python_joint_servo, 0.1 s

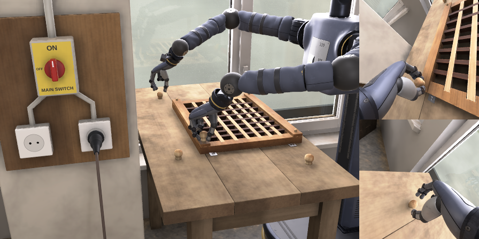R joints 101 43 -119 76 65 -65 89, 674 -374 50, 0 0 -100, 71 -70 0, 38, tips 15 20 125, 24 73 125, 6 74 125, -10 40 66, -21 39 60. L joints 94 48 -105 86 100 -42 -11, 622 209 55, 0 1 -100, -71 70 1, 14, tips 15 -32 123, 23 -61 125, 6 -60 125, -10 -43 56, -22 -42 51. Torso joints 599. Base. Camera 932 1355 587, -18 -91 -37, -98 20 -2
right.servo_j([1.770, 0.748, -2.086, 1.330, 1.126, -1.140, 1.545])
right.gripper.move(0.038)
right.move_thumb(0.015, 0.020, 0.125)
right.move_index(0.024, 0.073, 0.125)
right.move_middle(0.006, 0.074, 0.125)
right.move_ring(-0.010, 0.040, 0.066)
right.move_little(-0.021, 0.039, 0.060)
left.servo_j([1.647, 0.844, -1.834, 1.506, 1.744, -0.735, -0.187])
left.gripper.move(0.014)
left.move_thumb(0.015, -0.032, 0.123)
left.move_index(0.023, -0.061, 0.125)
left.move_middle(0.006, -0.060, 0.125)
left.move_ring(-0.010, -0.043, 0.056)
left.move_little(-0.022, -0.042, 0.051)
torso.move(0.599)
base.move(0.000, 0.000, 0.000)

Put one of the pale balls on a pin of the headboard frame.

right.move_index(0.024, 0.074, 0.125)
right.move_ring(-0.009, 0.040, 0.066)
right.move_little(-0.021, 0.040, 0.060)
left.servo_j([1.640, 0.843, -1.834, 1.503, 1.742, -0.729, -0.189])
left.gripper.move(0.001)
left.move_thumb(0.016, -0.039, 0.121)
left.move_index(0.023, -0.057, 0.124)
left.move_middle(0.006, -0.056, 0.124)
left.move_ring(-0.010, -0.044, 0.055)
left.move_little(-0.021, -0.041, 0.051)
